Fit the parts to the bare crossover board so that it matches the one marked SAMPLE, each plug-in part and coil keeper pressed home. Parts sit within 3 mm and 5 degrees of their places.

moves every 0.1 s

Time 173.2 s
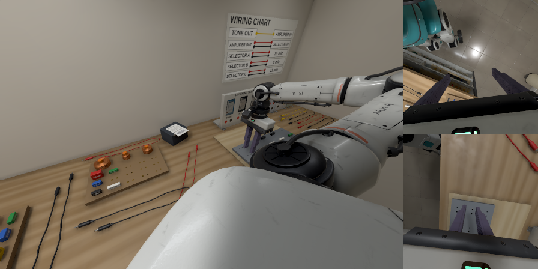C535 R559606370499600500450500587029e600521310 L421557174500600500457500410128e436525109 E436535

R553500515
R553500515
R554500515
R554501515e503509498
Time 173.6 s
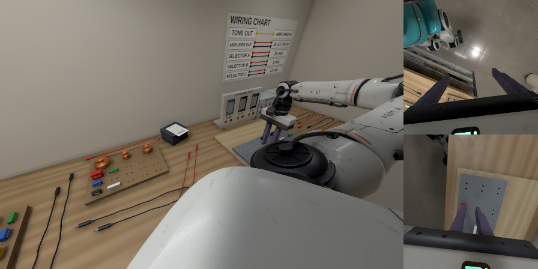C535 R582606377499600500450500587029e602522306 L421557174500600500457500410128e436525109 E436535

R552503515e502512502
R544505513
R534506510
R522507506
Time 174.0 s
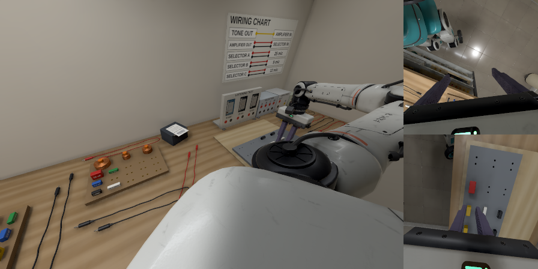C535 R602608382499600500450500587029e602527308 L421557174500600500457500410128e436525109 E436535

R513508504
R505506502
R501504501
hold
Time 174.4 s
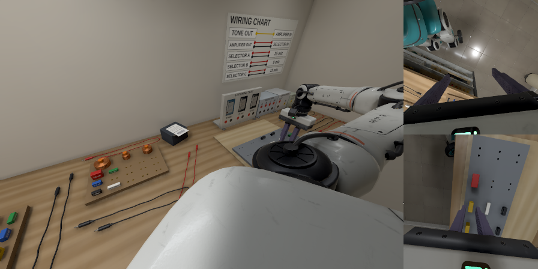C535 R605610383500600500450500587029e602529309 L421557174500600500457500410128e436525109 E436535

hold
hold
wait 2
R500507500
R501515500
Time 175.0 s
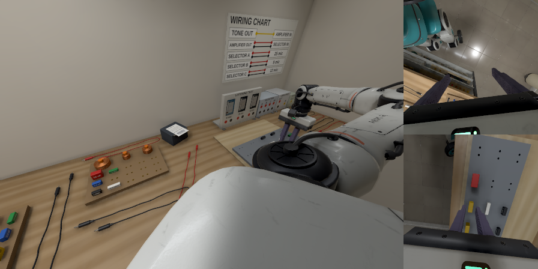C535 R605612383500600500450500587029e602529310 L421557174500600500457500410128e436525109 E436535

R500518501
R500516500
R500511500
R500506500
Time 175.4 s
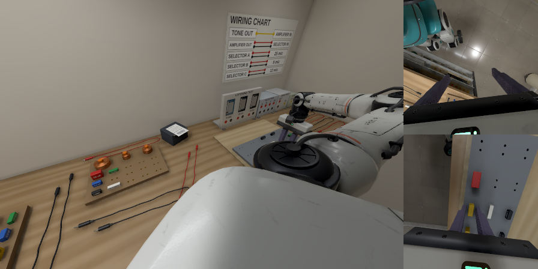C535 R606618383500600500450500587029e602532311 L421557174500600500457500410128e436525109 E436535

hold
R500501500
R500500500500501500471
hold
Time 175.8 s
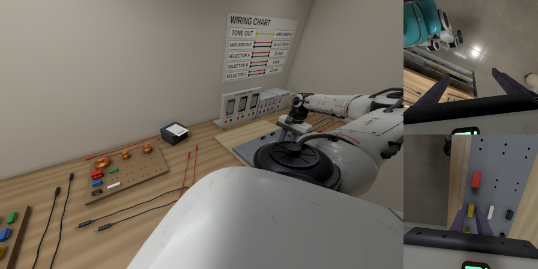C535 R606619383500600500450500587029e602532311 L421557174500600500457500410128e436525109 E436535

hold
hold
hold
hold
R500493500
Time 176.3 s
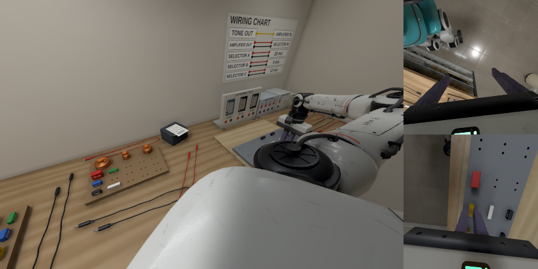C535 R606619383500600500451500587014e602532311 L421557174500600500457500410128e436525109 E436535

R499485500
R495476499
R487469498e500487494
R473470496e500487493
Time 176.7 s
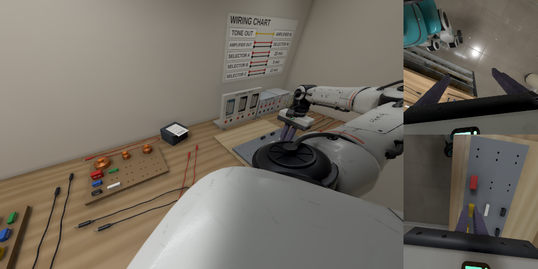C535 R603609383500600500451500587014e602527309 L421557174500600500457500410128e436525109 E436535

R459477495
R451487494
R448495493
R447499493
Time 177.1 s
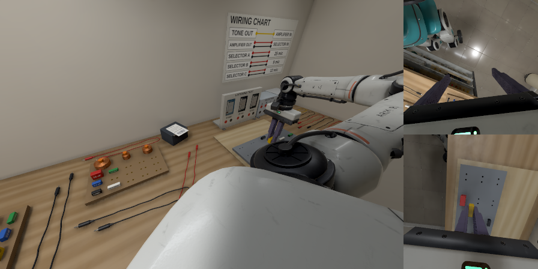C535 R583602380500600500451500587014e601522308 L421557174500600500457500410128e436525109 E436535

R447500493e495498510
R447501494e494501514
R447501494e492500517
R446500493e490499519
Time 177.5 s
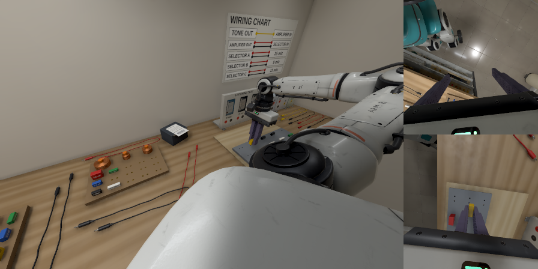C535 R559602377500600500451500587014e598521314 L421557174500600500457500410128e436525109 E436535

R446500493500499500500e488502522
R447500494
R447500494
R447500493
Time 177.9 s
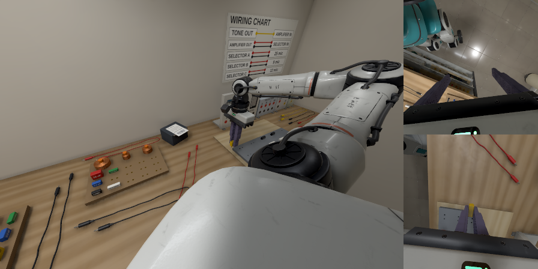C535 R535602374501600500450500587014e591522326 L421557174500600500457500410128e436525109 E436535

R447500493
R447500494
R447500493500500501500
R447500493
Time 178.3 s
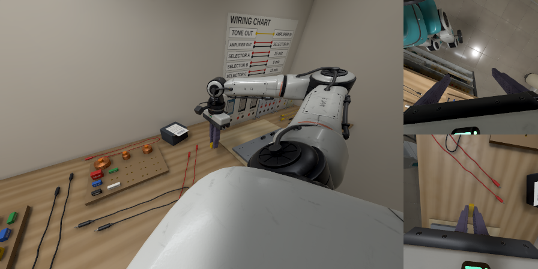C535 R512602371501600500450500587014e579528339 L421557174500600500457500410128e436525109 E436535

R447500494
R447500494
R448500494
R448500494
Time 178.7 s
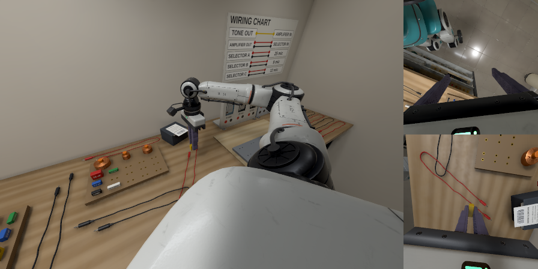C535 R489602368500600500450500587014e561541351 L421557174500600500457500410128e436525109 E436535

R447500493e448526516
R446500493
R446500494
R447501493
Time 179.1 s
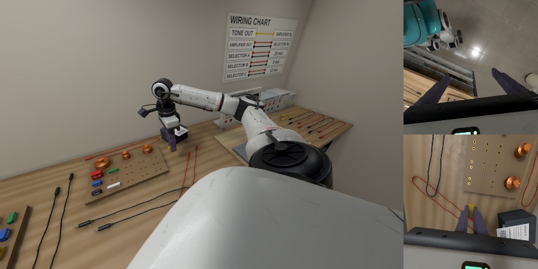C535 R465602365501600500450501587014e537551356 L421557174500600500457500410128e436525109 E436535

R447500493
R447500493
R447501493
R448505494
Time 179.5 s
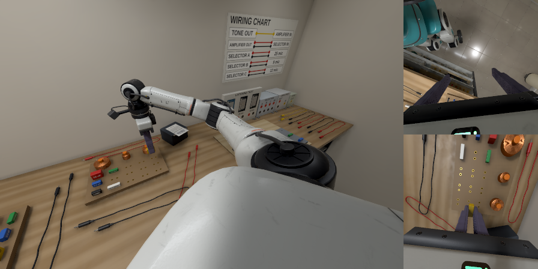C535 R442602361501600499450501587014e513555354 L421557174500600500457500410128e436525109 E436535

R450510495
R460516496
R472521497
R485519499
